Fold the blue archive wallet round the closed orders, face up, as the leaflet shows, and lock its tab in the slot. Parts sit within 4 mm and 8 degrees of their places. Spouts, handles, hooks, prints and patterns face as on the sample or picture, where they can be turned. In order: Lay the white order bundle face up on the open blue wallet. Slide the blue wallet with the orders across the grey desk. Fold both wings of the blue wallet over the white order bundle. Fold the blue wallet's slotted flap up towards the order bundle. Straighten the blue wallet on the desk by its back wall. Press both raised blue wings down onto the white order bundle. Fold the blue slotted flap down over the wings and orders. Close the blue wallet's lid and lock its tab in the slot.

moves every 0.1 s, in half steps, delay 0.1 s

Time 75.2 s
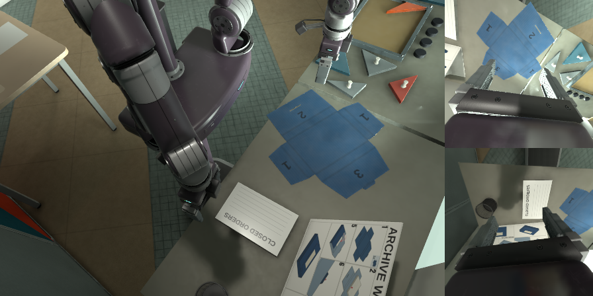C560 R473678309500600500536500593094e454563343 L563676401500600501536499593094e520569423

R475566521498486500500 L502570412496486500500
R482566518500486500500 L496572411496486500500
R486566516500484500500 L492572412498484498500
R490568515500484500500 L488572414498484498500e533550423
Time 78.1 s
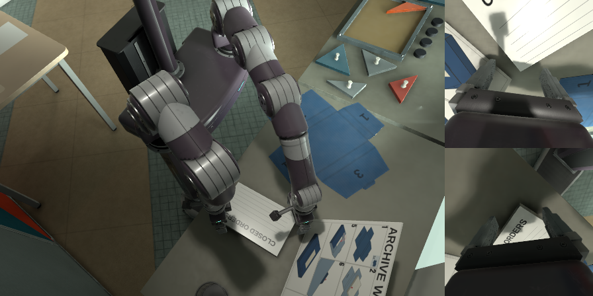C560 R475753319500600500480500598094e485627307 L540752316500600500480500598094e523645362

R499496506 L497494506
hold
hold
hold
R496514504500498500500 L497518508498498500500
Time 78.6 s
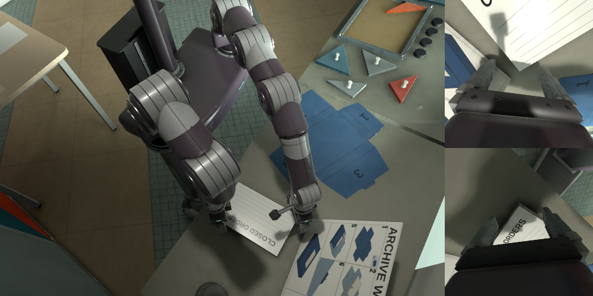C560 R475752319500600500480500598094e485627307 L539752317500600500480500598094e523644362

R491528507500498500490 L497536512498496500490
R493532507 L497538510
R498528504500500500488 L500528504500500500486
R500518502 L500518502
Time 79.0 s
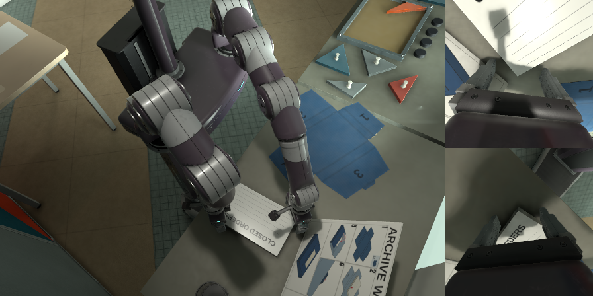C560 R474758320500600500479500598080e485634306 L539758318500600500479500598094e522651363

R500510502500500498481 L500510502498500500467
R500504504 L498504504
R500502502498500500500 L498502504
R502500502
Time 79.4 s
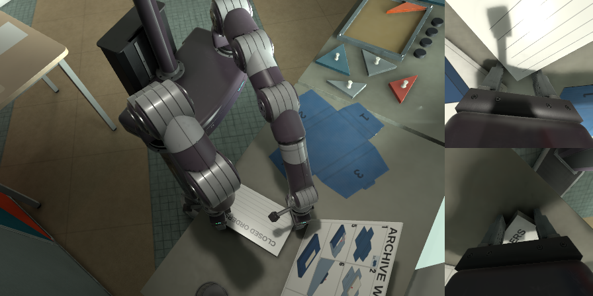C560 R474761320500600501479500598061e485636306 L539761318500600499479501598061e522653363

L498498502
R504498502 L496498504
hold
L496498504
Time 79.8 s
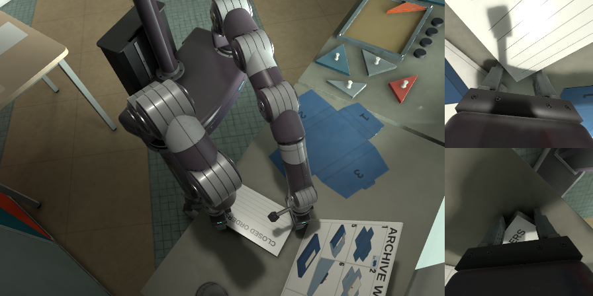C560 R474761320500600500479500598061e485636306 L539761318500600499478501598062e522652363

hold
hold
R502486500500500500497 L496486504502500500497
R504476500 L497476506
R511472505498498498500 L504470517500498500500
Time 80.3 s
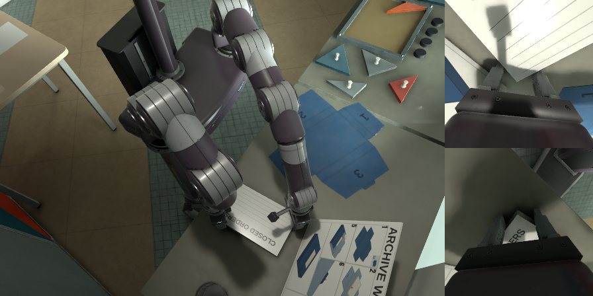C560 R474759320499600501479499598061e486634307 L539759318500600500478500598060e522650363

R518474514498494498500 L512472532500496500500
R529474526500490498500 L522474549500492502500
R539476531500488498500 L531476562500488502500
R544478533498486500500 L534478570500484500500
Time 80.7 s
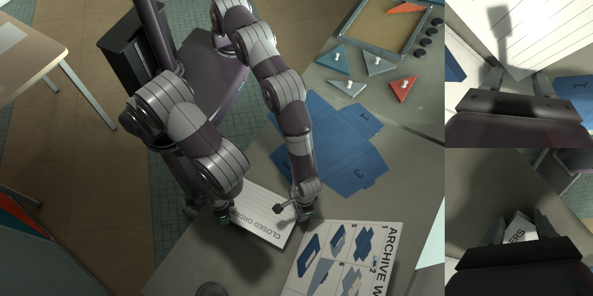C560 R480754325499600501471499596061e492629313 L545754328501600499471501596060e527640364

R546482534498484498500 L534480574502484500500
R548482534500480498500 L535482579502482502500
R551484532500478498500 L534484585502478502497
R557484533500474498500 L536484591502474500500
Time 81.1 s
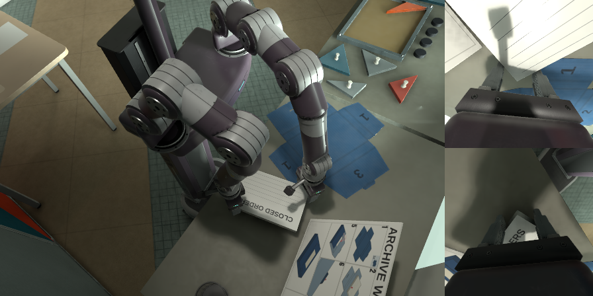C560 R488751331499600500459499591060e501625325 L552751342500600499459501591059e536632370

R563486534500472496500 L537486595502472500500
R569490532500472496500 L537490595500472502500
R573492533498470496500 L539492595502472502500
R579494531498470496500 L542496591502472502500
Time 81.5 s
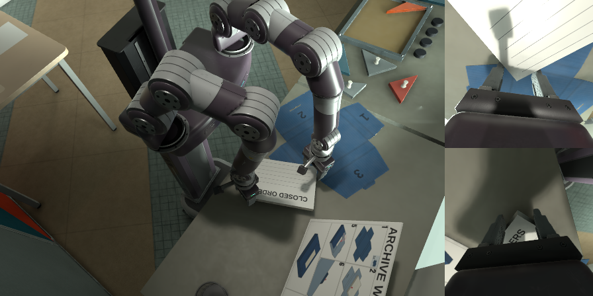C560 R501750338498600500441499581060e507623337 L562750362501600499441501581058e546626380

R585496530500472496497 L542498588502470502500
R589498531500472496500 L544498586502470502500
R595500531500472496500e536504536 L545498584502470502497e526498533
R595500533500472496500e532510536 L543500584502472502500e545502560
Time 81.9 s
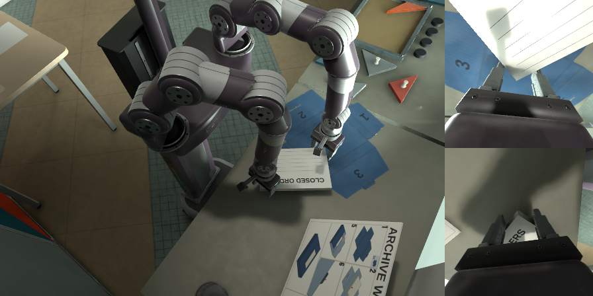C560 R518750344498600500426498567059e513623346 L573750380501600500425501566058e556626392

R598500536501470494500 L540502585500470502500e545504564
R602500542501470494500 L538502587500468502500e542504567
R603500546501470494500 L538502589500470502500
R601500546501470494500 L535504583500470502500
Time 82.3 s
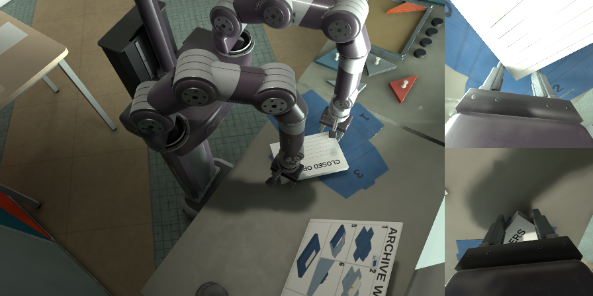C560 R540752353497600500411498546058e518627353 L585752401502600499411502546057e566626407

R595502545501474494500 L530506574500472502500
R586504542503478492500 L527506562502478502500
R576506539503482492500 L522508551502482504500
R568506534503484492500 L519510541500484504500
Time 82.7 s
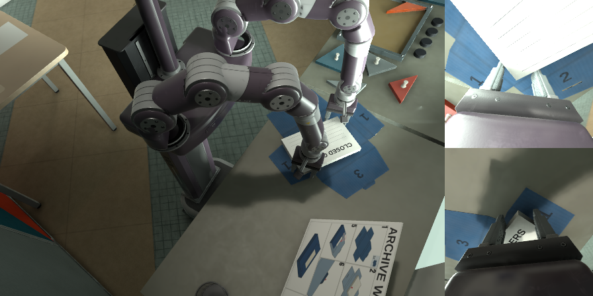C560 R554754359497600499406498533058e521635359 L591754414502600500406501533057e570629418

R564506534503486494500 L518510536500484502500
R555506531503488494500 L513508528500488502500
R543504525503492494500 L508506521498492504500
R528498517 L499502508498496504500
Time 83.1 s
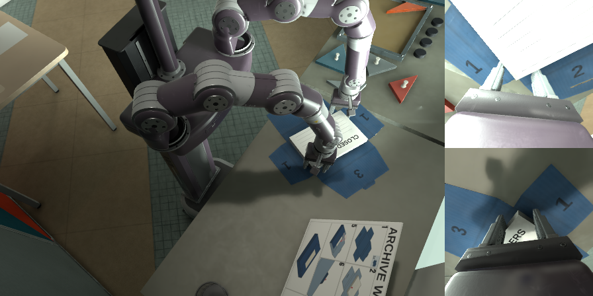C560 R564757364497600499403497525058e523644362 L596756421502600500403501525057e572633425

R515494512503498492500
hold
L489496493
hold
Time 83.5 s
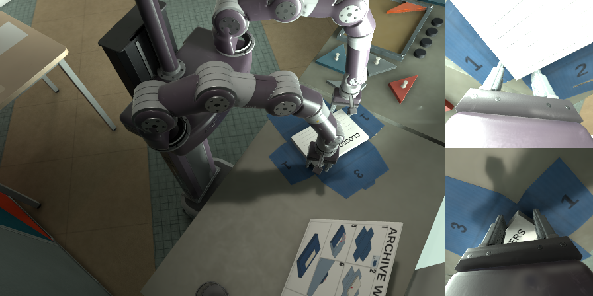C560 R565757364498600499403498524058e523644362 L597756422502600500403502524057e572633425

hold
R511500509502496496500 L484504496500496504496
R511508507502494496500 L480512500500492504509
R509508509 L482514500498494502500
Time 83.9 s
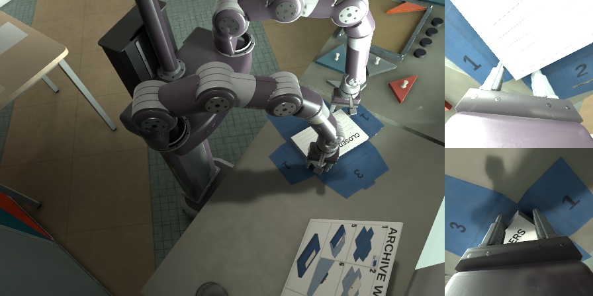C560 R565759364497600499402498521058e523646362 L596758423501600501402501521057e572635425

R507504509503498494500 L488510499
R501502506 L492506499
R497504506 L496504502
R498504504
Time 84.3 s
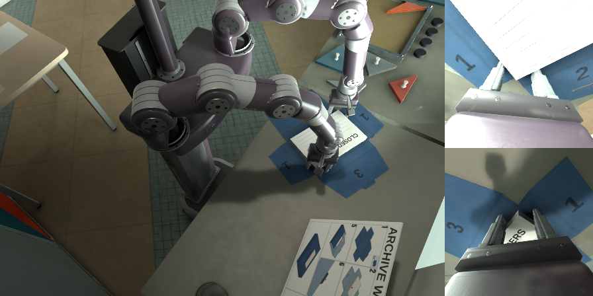C560 R565760364500600500402500520058e523647362 L595760424501600500402501520057e573636427

R496504502500500498529 L498502502500500502530
R496502500 L500502502
R496502498500500500519 L500500504500500500530
R496498496
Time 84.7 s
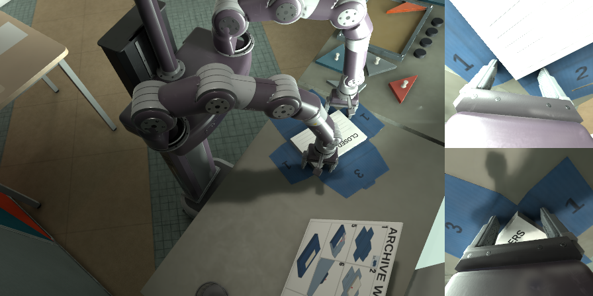C560 R565761364500600500402500520088e523647362 L595761424500600500402500520088e573637427

hold
hold
hold
hold
hold
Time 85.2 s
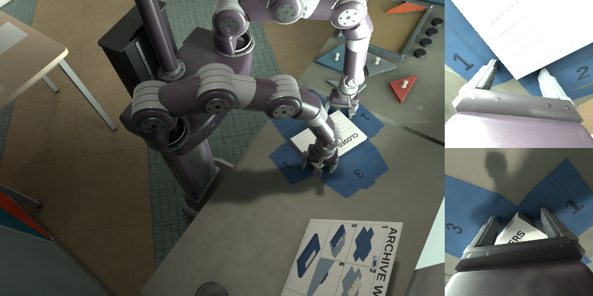C560 R565760364500600500402500520088e523647362 L595761424500600500402500520088e573637427

hold
R496498498 L498498496
R495498495 L496498496
hold
hold
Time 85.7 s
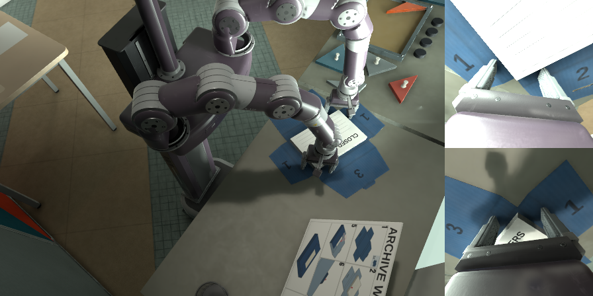C560 R565760364500600500402500520088e523647362 L595761424500600500402500520088e573637427

L498496500
R498496500
R498486500500502500500 L498484500
R496472500500504500500 L498472500500504500500
R494466499500506500500 L498466498500506500500
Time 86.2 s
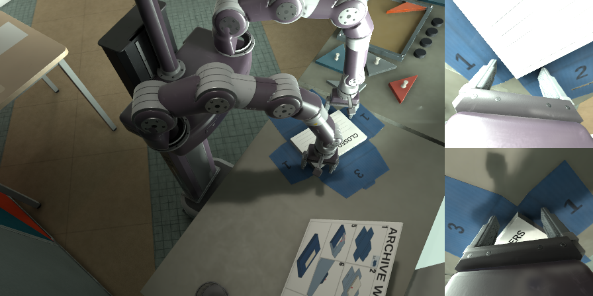C560 R565758364500600500402500522088e523644362 L596758424500600500402500521088e573634427

R494466499500508500474 L500466498500508500474
R494474501500520500500 L502474496500520500500
R490484501500534500461 L506484497500534500467
R486490502500550500500 L513490493500552500500
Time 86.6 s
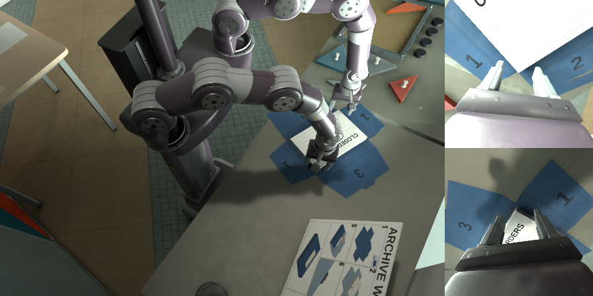C560 R564753364500600500407500536038e523638362 L597753423500600500406500535038e572630427

R482492502500564500476 L517490492500564500476
R481494504500570500500 L519492492500570500500
R479496504500572500486 L519494490500570500486
R481496506500570500500 L517496490500568500500
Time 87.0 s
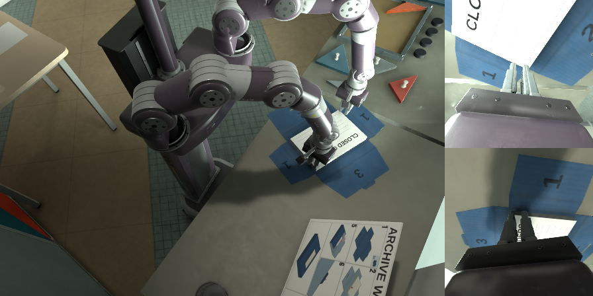C560 R560752365500600500435500576000e522636363 L601751422500600500435500576000e572630426

R481496506500566500500 L517498490500566500500
R481498506500562500500 L517498490498564500500
R483500506500562500500 L515498490498564500500
R483500506500564500500 L516500488500564500500
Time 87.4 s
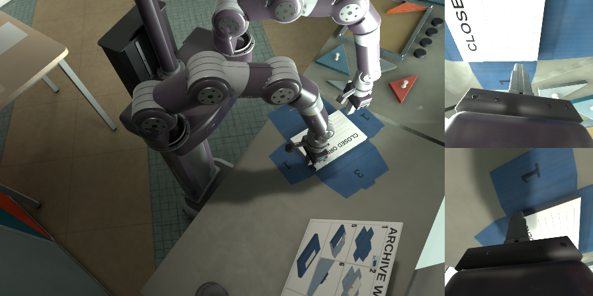C560 R557752366500600500478501598000e521634364 L605752420500600499478501598000e573633425

R483500506500566500500 L518500488500566498500
R481502508500566500500 L516502488500566500500
R481504508500566500500 L514502487500564500500
R483506508500566500500 L516506486500564498500
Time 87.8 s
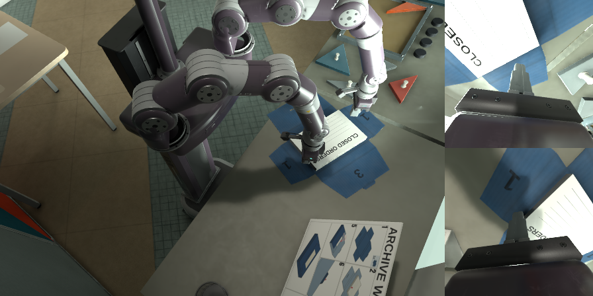C560 R554752368500600499527501596000e520633365 L609752417500600500526500597000e573636423

R483510508500566500500 L516510484498566500500
R483518510500568500500 L516516484498570500500
R482526512500570500500 L516522484500570500500
R485526510500564500500 L514522486500562498500
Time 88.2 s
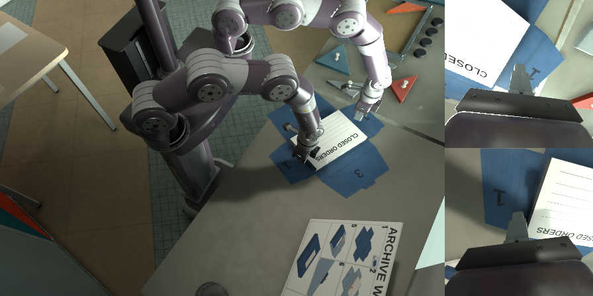C560 R551757370500600499570501571000e520636367 L613756414499600500570501572000e573643422

R489522509500552498500 L510518487500552498500
R491512505500530498500 L503512492500532498500
R494502501500512500500
R496498500
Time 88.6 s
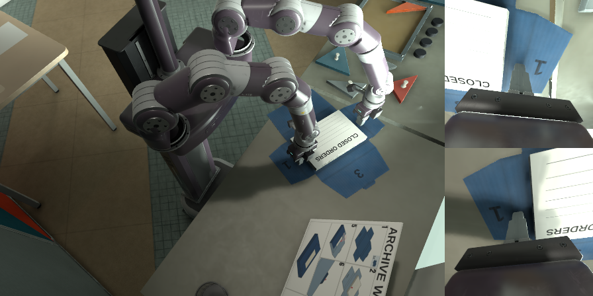C560 R549760372500600499586501552000e520639368 L615759412500600500585500552000e573647421

L498496500500500500500
hold
hold
hold
R498502500 L498500498
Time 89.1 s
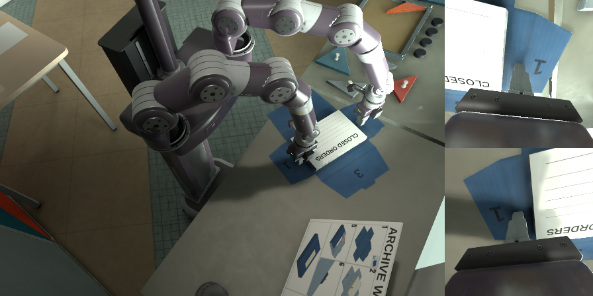C560 R549760372500600499586501551000e520639368 L615759412500600500585500552000e573647421

R498504500 L498504500
R498506500 L496506500
R498506500 L496506500
R498506500 L498506500
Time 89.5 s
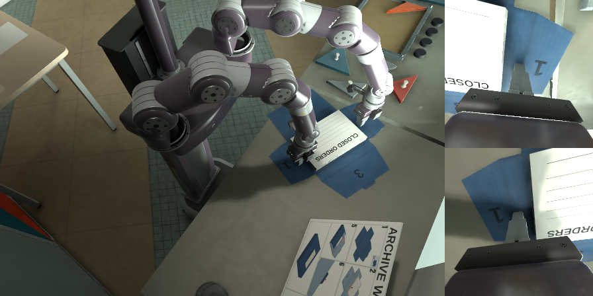C560 R549761372500600499586501552000e520640368 L615761412500600500585500552000e572649421

R498506500 L498508500
hold
R496506500 L496506500
R490506497500498500500 L488506501
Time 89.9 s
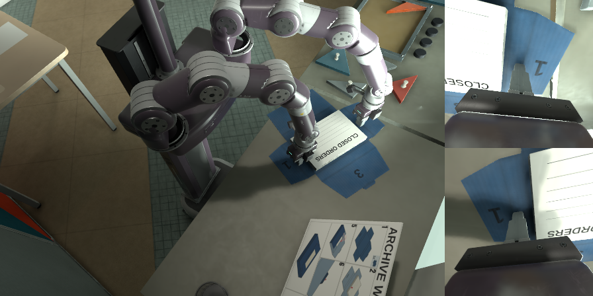C560 R549761372500600499586500552000e520641368 L615761412500600500585500552000e572649421

R483506494500496500500 L478506501500498500500
R471506491500494500500 L463506504500494502500
R461506487500494500500 L449506506500494502500
R455506487500494502500 L443506507500492502500
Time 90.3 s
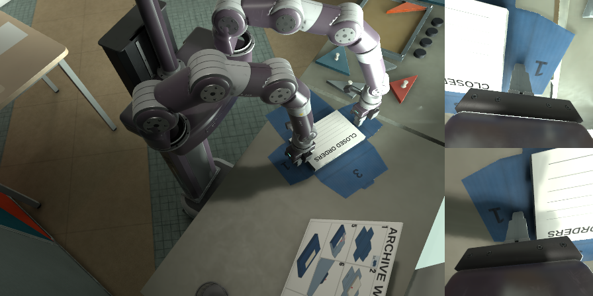C560 R546761371501600500584499554000e520639367 L611761413501600500584499554000e572645421

R455506489500492502500 L443506507500492502500
R455506489498492502500 L443506507500492502500
R455506489498492502500 L441506509500492502500
R455506491500492502500 L440506511502492502500
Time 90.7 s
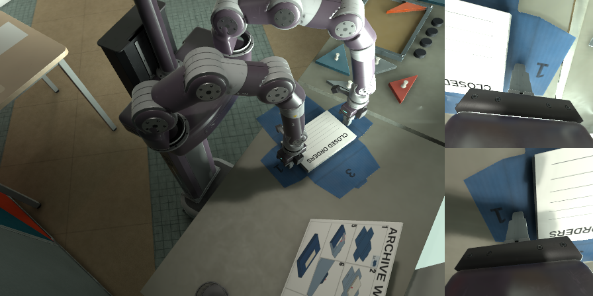C560 R538761369501600500581500559000e518637367 L600761414501600499581500559000e572640420

R455506491500492502500 L440506513502490502500
R455506491500490502500 L440506513500490502500
R457506491500490500500 L442506513500492502500
R459506493498492500500 L444506516500492502500
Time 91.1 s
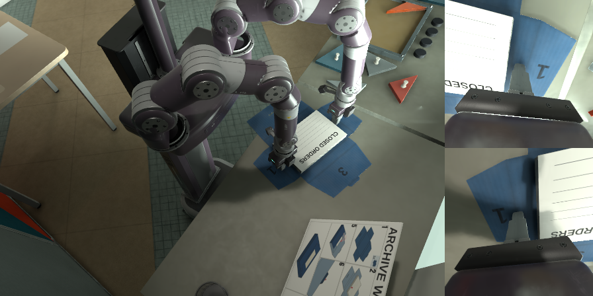C560 R531761367501600500577499564000e517635366 L590761417501600500577500564000e571636421

R458506495498492502500 L444506516500492502500
R458506497498492502500 L444506516500492502500
R460506497500492502500 L446506516500492502500
R462506500500492502500 L446504518500490502500
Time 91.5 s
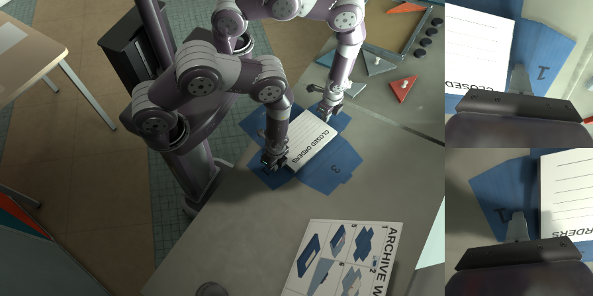C560 R524761367501600500573500568000e513635366 L580761420501600500573500568000e570634422

R466506502500490500500 L447504520500490502500
R467506506498490500500 L449504522500492502500
R467506508498492502500 L447504524500492502500
R467504508500492500500 L449504524500490502500
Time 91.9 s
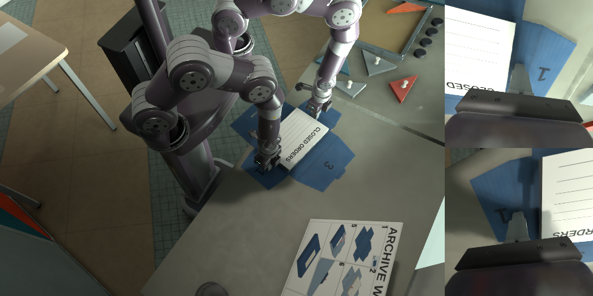C560 R518761368500600499568500573000e506635367 L570761424501600500568500573000e568634425

R467506508500492500500 L449506524500490502500
R469506508500490502500 L451504524500492502500
R469506508500490502500 L451504526500492502500
R471504509500492500500 L455504525500492500500
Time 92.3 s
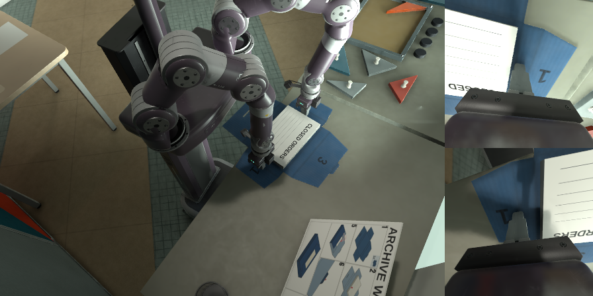C560 R513761370500600500563500577000e502635368 L561761430501600499564500577000e568634429

R471504509500492500500 L455504523500492502500
R475506507500492500500 L457504521500492502500
R475506505 L460504517502492502500
R475506503500494502500 L464506516502494502500
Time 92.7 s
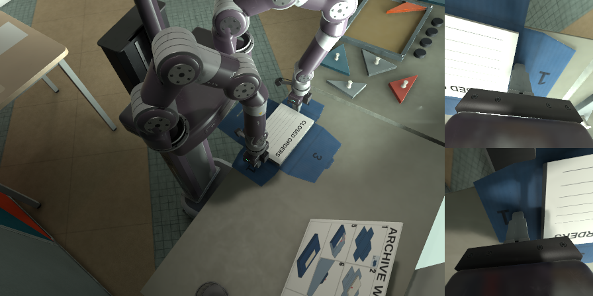C560 R509761372501600500560500580000e498635370 L554761434501600500559500581000e567636433

R475504503500494502500 L466504512500494502500
R478504501 L471504511
R482506500498496500500 L475504507500496502500
L481504504
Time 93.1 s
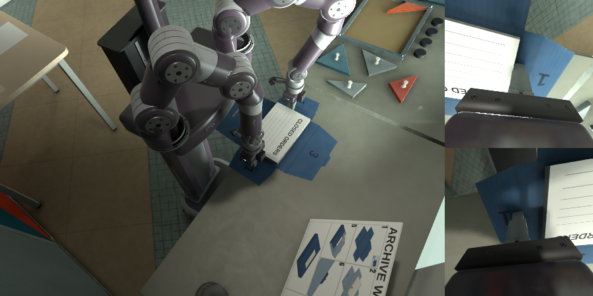C560 R506761372501600500557500582000e495635370 L549761436501600500557500582000e567637436

R488506499
hold
hold
Le492504499
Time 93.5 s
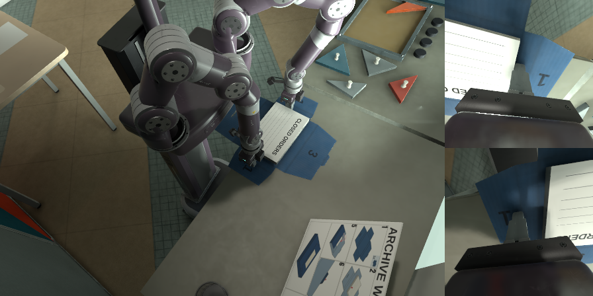C560 R505761372501600499557500582000e494635370 L548761436500600500556500583000e567637436

R493504495 L495504495 B499501502
R491504489500502500500 L495504487500502500500 B498502505
R490504483500504500500 L498504480500504500500 B497503508
R488504479500504502500 L499504474500504502500 B497505510
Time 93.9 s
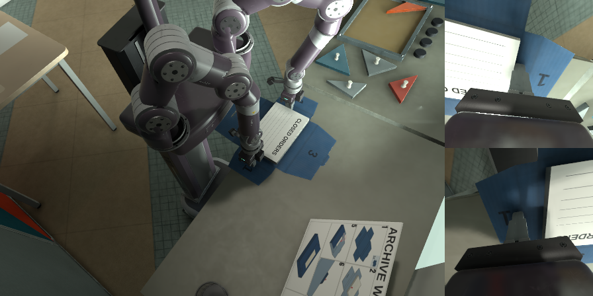C560 R505761372501600500557500582000e493635370 L548761436501600500556500583000e565636435

R489506475500506502500 L500504470500506502500 B496506512
R491506475500506502500 L502504468500506500500 B495506513
R491504477500506500500 L504504470502506500500 B495506513
R490504479500504500500 L501504474 B496505511
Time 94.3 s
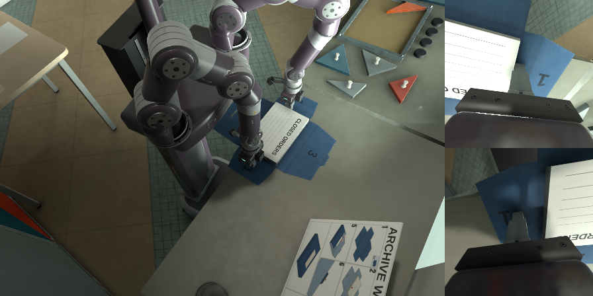C560 R505761372501600500557500582000e495635370 L548761436500600500556500583000e563636434

R492504485 L500504482500504500500 B497504509
R493504491500502502500 L499504490 B498502505
L498504496
hold
